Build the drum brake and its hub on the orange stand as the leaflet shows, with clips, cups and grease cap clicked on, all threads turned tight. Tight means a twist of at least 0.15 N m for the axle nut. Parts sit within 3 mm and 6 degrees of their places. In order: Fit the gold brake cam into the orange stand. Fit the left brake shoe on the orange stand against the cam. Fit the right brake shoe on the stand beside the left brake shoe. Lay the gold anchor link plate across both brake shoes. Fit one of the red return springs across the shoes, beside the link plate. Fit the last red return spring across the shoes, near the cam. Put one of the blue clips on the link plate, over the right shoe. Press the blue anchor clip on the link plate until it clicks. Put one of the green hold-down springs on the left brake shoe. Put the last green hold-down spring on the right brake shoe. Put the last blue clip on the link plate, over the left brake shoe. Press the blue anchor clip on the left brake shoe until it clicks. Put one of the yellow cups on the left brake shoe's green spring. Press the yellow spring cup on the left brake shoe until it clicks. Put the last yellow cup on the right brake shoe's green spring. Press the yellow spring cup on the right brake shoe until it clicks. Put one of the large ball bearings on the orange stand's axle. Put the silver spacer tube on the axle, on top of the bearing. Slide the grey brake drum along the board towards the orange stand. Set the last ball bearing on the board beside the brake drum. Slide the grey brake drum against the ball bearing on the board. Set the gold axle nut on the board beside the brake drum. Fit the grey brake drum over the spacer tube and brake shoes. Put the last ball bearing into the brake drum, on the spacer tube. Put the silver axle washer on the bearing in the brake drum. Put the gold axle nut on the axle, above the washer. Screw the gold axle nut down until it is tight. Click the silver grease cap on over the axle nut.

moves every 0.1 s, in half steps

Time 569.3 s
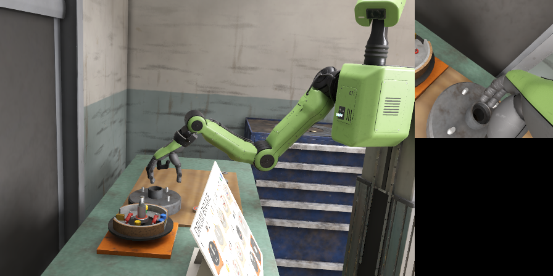C513 R468610568508600500400508504074t515502625i524591626m507591626r490540566e555590589

R426520520499512496500
R459532512
R486524508501502502500
R498508505
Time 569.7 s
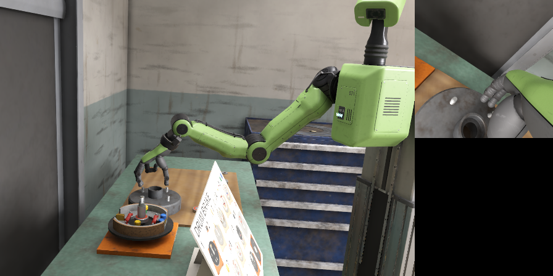C513 R460614570510599499401510508074t515502625i524591626m507591626r490540566e548583588

hold
R500502500500500500500
hold
hold
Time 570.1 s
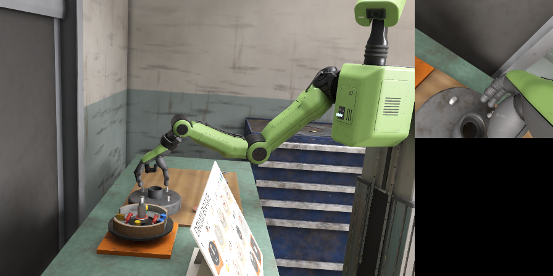C513 R460614571510600499401510508074t515502625i524591626m507591626r490540566e548583588

R499506496
R498514494500498500500
R499520496
R499520498
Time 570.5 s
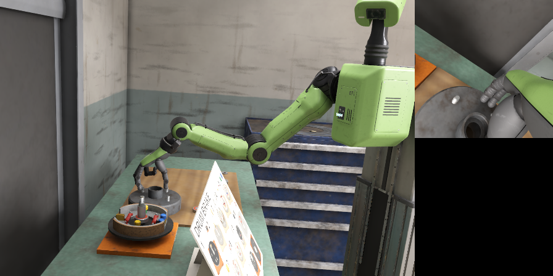C513 R459618570510600499401510507074t515502625i524591626m507591626r490540566e548584588

R499520498
R499518498500498500500
R500516500
R502514499
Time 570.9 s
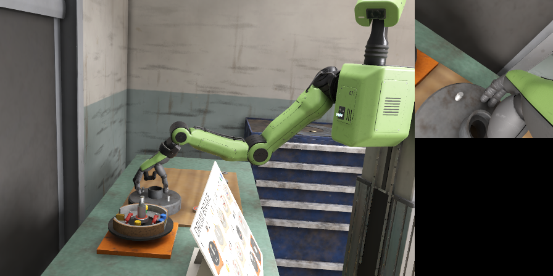C513 R459621570510599499401510506074t515502625i524591626m507591626r490540566e549584588

hold
hold
Rt500503500i500496500m500496500
Rt500504500m500495500
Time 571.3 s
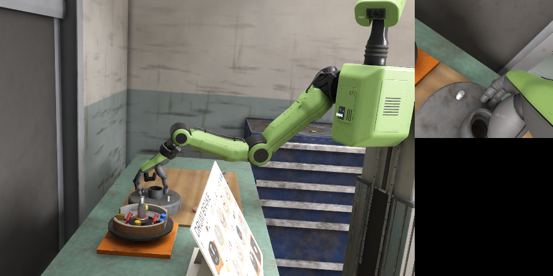C513 R459622570510600499401510506071t515503625i524589626m507589626r490540566e549584588

Rt500504500i500496500
Rt500504500i500496500m500495500
Rt500504500i500495500m500495500
Rt500499500i500495500m500495500
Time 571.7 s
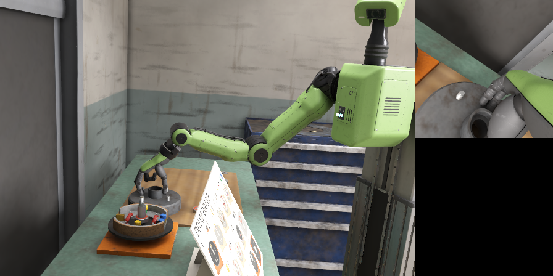C513 R459622570510600499401510506061t515507625i524583626m506583626r490540566e549584588

Ri500495500m500494500
R498500501i500495500m500494500
Ri500495500m500494500
Ri500495500m500494500
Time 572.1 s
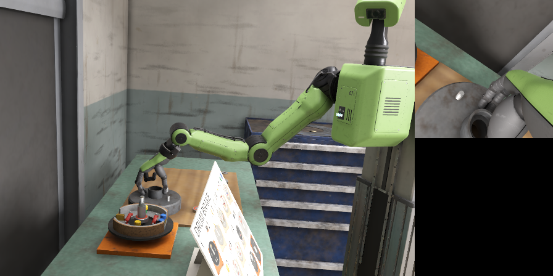C513 R459622570510600499401510506056t515505625i524577626m506576626r490540566e549584588

Ri500495500m500494500
Ri500494500m500494500
Ri500494500m500494500
Ri500494500m500494500
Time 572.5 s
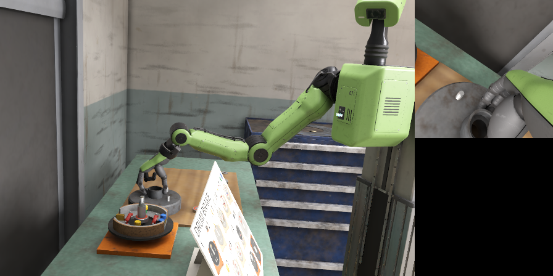C513 R459622570510600499401510506049t515505625i524570626m506568626r490540566e549584588

Ri500494500m500494500
Ri500494500m500499499
Ri500494500
Rt500509500i499496499m500494498
Rt501524498i498490496m499487495r500500497
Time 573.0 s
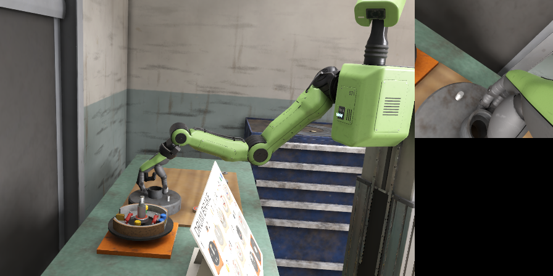C513 R459622570510600499401510506045t515505625i524565626m506566625r490540566e549584588

Rt502538493i497483493m499481492
Rt503540492i497482493m499481491r500500497
Rt503541491i497479493m499478491r500500497
Rr500500497
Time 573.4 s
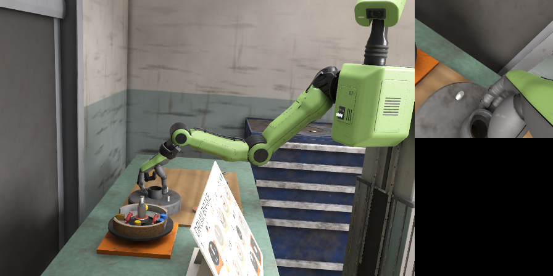C513 R459622570510600499401510506042t515508625i524564625m506565625r490540562e549584588

Rr500500497
R502500499500500500500r500500497
hold
Rr500501498
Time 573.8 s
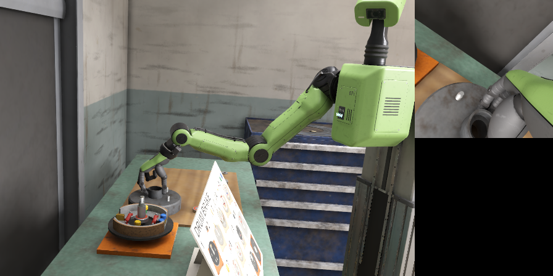C513 R459622570509600499401509506042t515508625i524564626m506565626r490541558e549585588

hold
hold
Rr499501499
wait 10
R500498500499502498500
R500496500499502496500
R502494499500502496500
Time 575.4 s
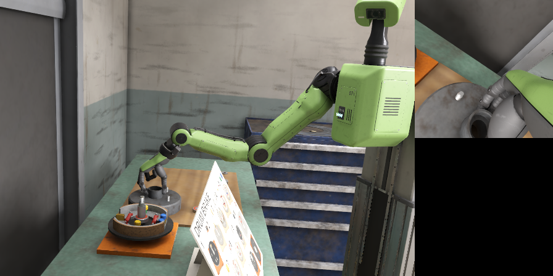C513 R459622570510600499401510507042t515508625i524564626m506565626r489542556e549584588

hold
R506492500499502498500
R511492500
R515492500
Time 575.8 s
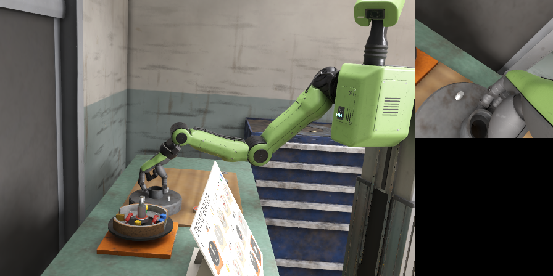C513 R460622570510599499401510508042t515508625i524564626m506565626r489542556e549585588

R521492498
R523492498500500496500i496478491r500501499
R525492497
R522492496
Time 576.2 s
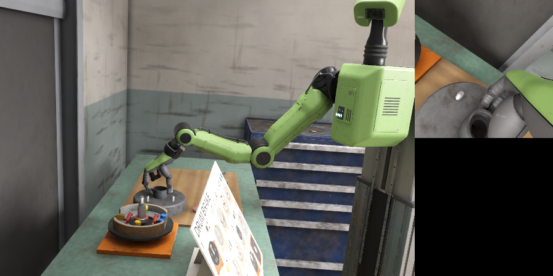C513 R464622571511599499401511508042t515508625i524565626m506565626r489543556e552588589

R519492495
R516490496499502496500
R511490496
R507488495500502496500
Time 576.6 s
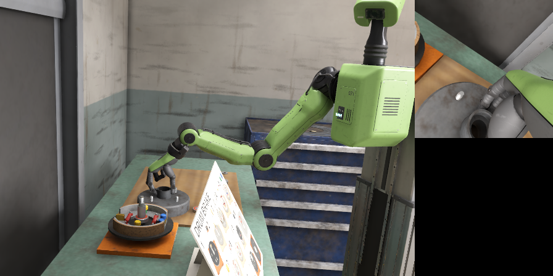C513 R467622571511599499401511508042t515508625i524565626m506565626r489543555e554589590

R502486495500502494500
R500486496500504494500
R498484494499506492500
R497484497498506490500
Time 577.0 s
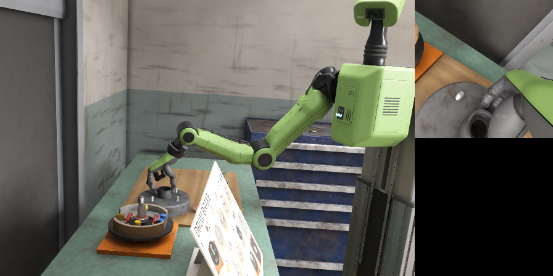C513 R467621571515599498402515511042t515508625i524565626m506565626r489543555e553588589

R497482497498506490500
R497484497498506490500
R497484499498506490500
R497484499499506492500
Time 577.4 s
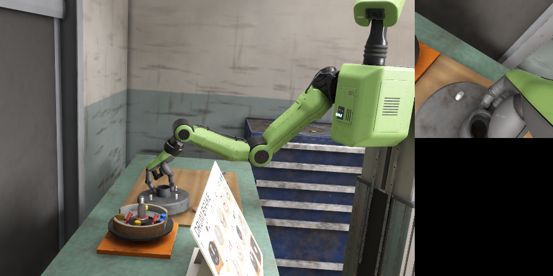C513 R466620571520598497403520515042t515508625i524565626m506565626r489543555e550585588

R497486499499506492500
R499486498
R501488497500502496500
hold
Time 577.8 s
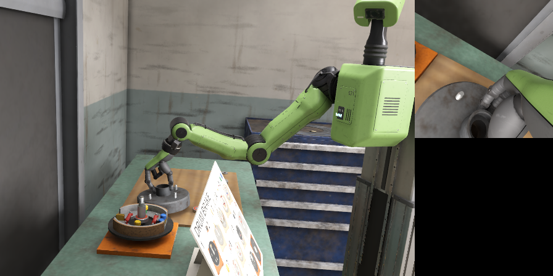C513 R466619571522597496404523517042t515508625i524565626m506565627r489543555e548584588

hold
R503488497
R506488498
R512490497499502498500
R517490495
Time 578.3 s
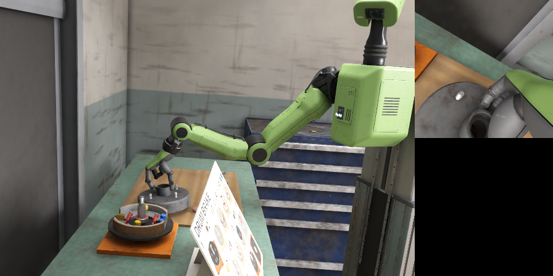C513 R466619571522597496404523517042t515508625i524565626m506565627r489543555e549584588

R522488496
R524480495500502496500
R524480495
R524484495
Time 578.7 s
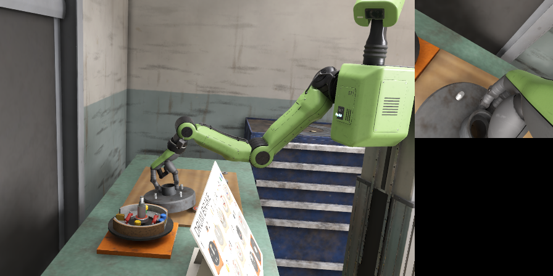C513 R471618571523597496405523518042t515508625i524565626m506565627r489543555e552587589

R524488495499500496500
R521488494
R515486494
R511488496
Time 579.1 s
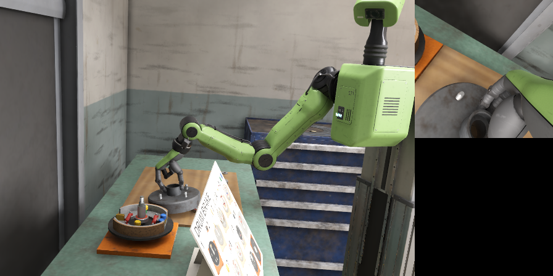C513 R475618571524597495405524519042t515508625i524565626m506565627r489543555e554589589

R509488496500498500500
R507490495501496502500
R504490494501494502500
R504490494501494502500
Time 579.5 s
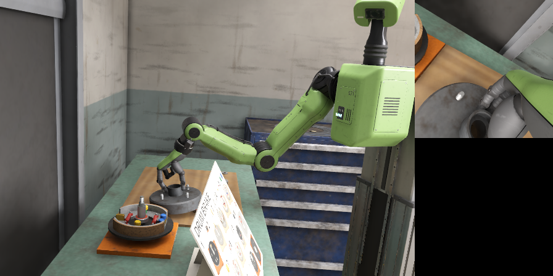C513 R476619571522598497404522516042t515508625i524565626m506565627r489543555e556590590

R504492494
R504494494498498501500
R502494495
R502496495
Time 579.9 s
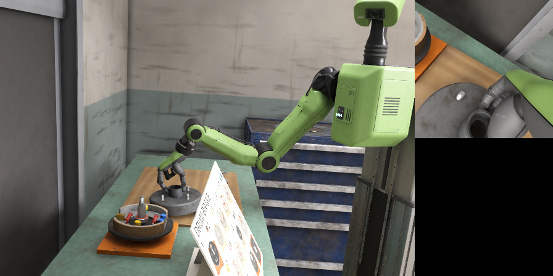C513 R476619571520598497403520514042t516508625i524564626m505565627r489543555e557591590

R500494496499498498500
R502496495
R502494495
hold
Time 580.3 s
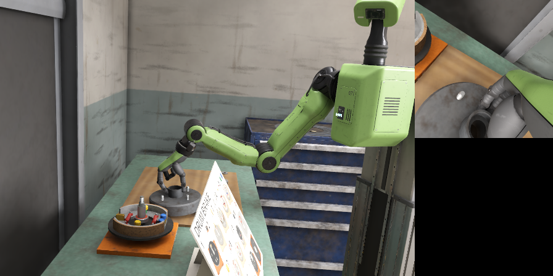C513 R476620571519598497403519514042t516508625i524564626m505565627r489543555e557592590

hold
R502502495500500500500t500521498i498488497m500488496
Rt500501500i500499500m500499500
Rt500499500i500502500m500502500
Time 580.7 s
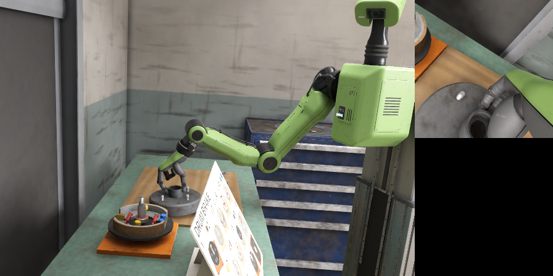C513 R476620571518598497403518514045t516506625i524566626m505566627r489543555e558592591

Rt500498500i500503500m500503500
Rt500497499i500503499m500503499
R503502497t500496500i500511500m500511499r500499502
Rt500492500i500520500m500520498r500499505
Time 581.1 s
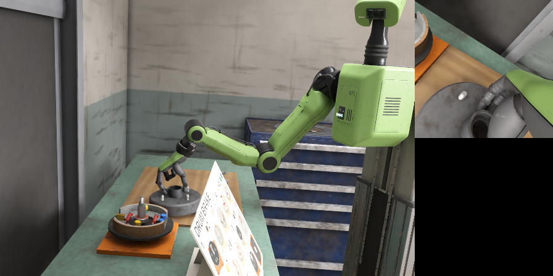C513 R476620570519598497403519514058t516502624i524574626m505575626r489543557e557592590

Rt499493500i500520500m501521499
Rt499499500m501512499r500499505
Rt499504500r501499505
R500494500t500506500r501499504
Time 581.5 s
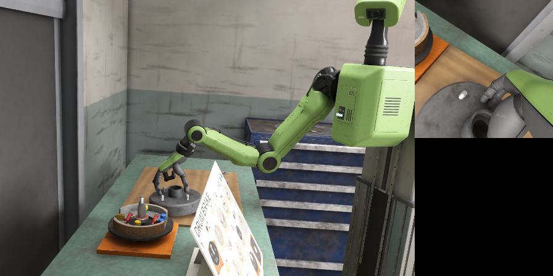C513 R477620570519598497403520514076t515500624i524590626m506591625r490541564e557592590

R500484500t500504500r500499503
R500474500r500499502
R500468500500502500500
R500464500
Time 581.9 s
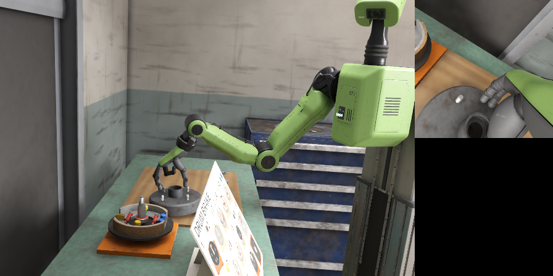C513 R476614570519598497403519514073t515503624i524591626m506591625r490540566e556591590

R500464500
R500472500
R500486500
hold
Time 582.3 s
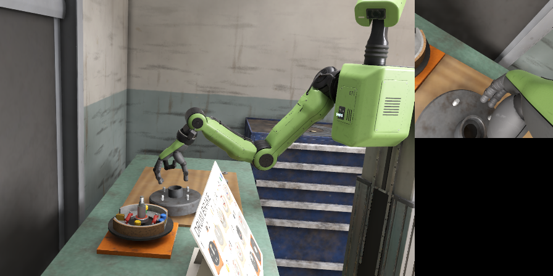C513 R476610570519598497403519515073t515503624i524591626m506591625r490540566e554589590

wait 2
Rt500496500i500506498m500502500r500500501
Rt499483497i499520493m499513497r499500513
Rt499471491i498529488m499523493r497525542
Rt500470486i497528487m498529488r497562546
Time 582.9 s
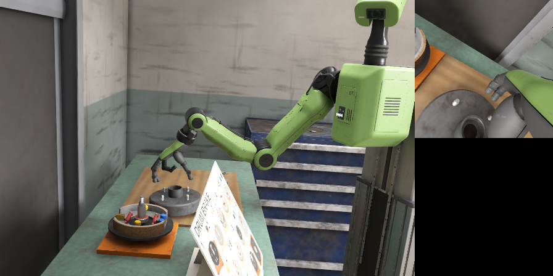C513 R476610570519598497403519515096t514480619i522615617m505609620r488551599e554589590

Rt500478485i498520488m498526486r498587519
Rm499516490
Rt500496495
Rr501509495
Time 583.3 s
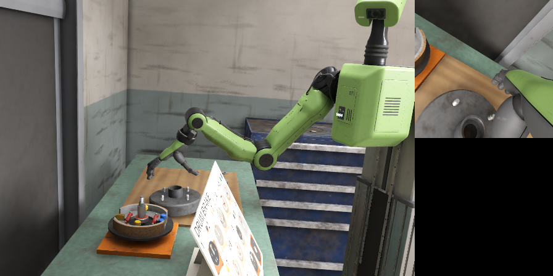C513 R476610570519598497403519515096t515464607i521630607m504629609r487628606e554589590

hold
Rt500502502i500497503m500499501r500500501
Rt501508508i502491509m501494506r499481508
Rt501515513i502484513m502485512r500433502
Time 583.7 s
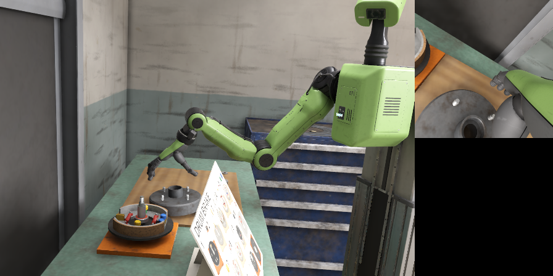C513 R476610570519598497403519515096t515467610i522627611m504628610r487625608e554589590

Rt500519513i502481513m502481514r502419476
Rt500516508i501488507m501485510r503439453
Ri501491504m500490505r503476461
Rr501495482
